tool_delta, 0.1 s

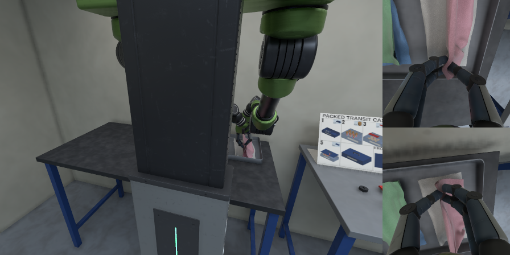R 383 499 1143, 16 97 19, 95 -10 -31, 0, tips 0 -16 144, 12 0 145, -12 -3 145. L 321 499 958, 16 98 12, 95 -11 -30, 0, tips 0 9 146, 12 -5 147, -12 -5 147. Base. Camera 577, 0 38 93, 100 -1 0

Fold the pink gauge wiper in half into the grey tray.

R500497502t500502500i500500500m500497499 L500498501501500500500t500491497i500507497m500507497 B500500500
